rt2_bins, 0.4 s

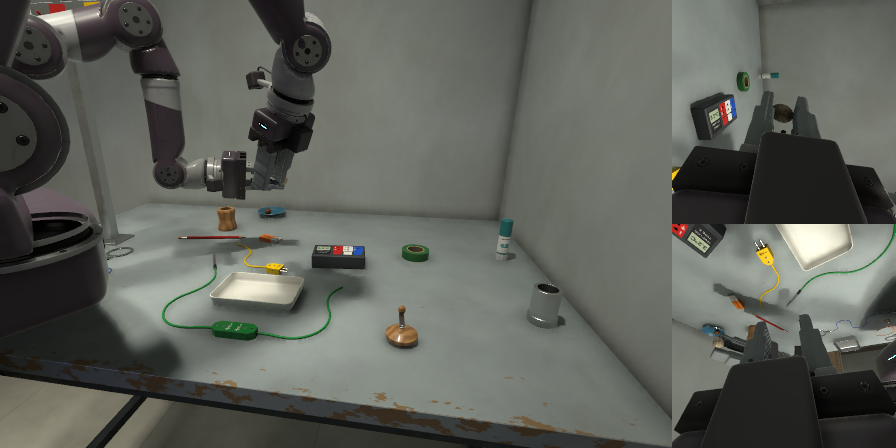R 403 -143 216, 5 47 -88, -99 -12 -12, 34. L 534 -16 180, 79 -60 -10, -8 -26 96, 24. Base. Camera 14 -616 330, 73 61 -31, 64 -77 0

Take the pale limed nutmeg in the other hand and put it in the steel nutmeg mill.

0 146 150 122 142 139 85 163 100 119 125 84 136 87 220 128 128 128
